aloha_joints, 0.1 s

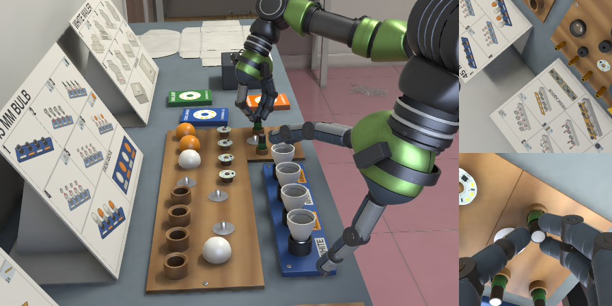R joints 34 9 91 33 -86 112, 490 -432 52, -6 -4 -100, -81 -58 7, 7, tips 0 -13 146, 12 11 147, -12 10 147. L joints 16 -5 135 0 -110 -70, 483 248 248, 62 -45 -65, -23 69 -69, 126, tips 0 75 145, 12 -74 147, -12 -74 147. Torso joints 694. Base. Camera 574 780 581, -1 -89 -46, -100 3 -2
[0.274, -0.090, 2.360, -0.008, -1.924, -1.216, 1.00, 0.000, 0.075, 0.145, 0.012, -0.074, 0.147, -0.012, -0.074, 0.147, 0.588, 0.152, 1.581, 0.584, -1.497, 1.959, 0.05, 0.000, -0.013, 0.146, 0.012, 0.011, 0.147, -0.012, 0.010, 0.147, 0.694, 0.000, 0.000, 0.000]

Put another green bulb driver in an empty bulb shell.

[0.275, -0.091, 2.360, -0.007, -1.924, -1.217, 1.00, 0.000, 0.075, 0.145, 0.012, -0.074, 0.147, -0.012, -0.074, 0.147, 0.557, 0.134, 1.703, 0.585, -1.592, 2.008, 0.00, 0.000, -0.004, 0.142, 0.012, 0.005, 0.144, -0.012, 0.008, 0.145, 0.694, 0.000, 0.000, 0.000]
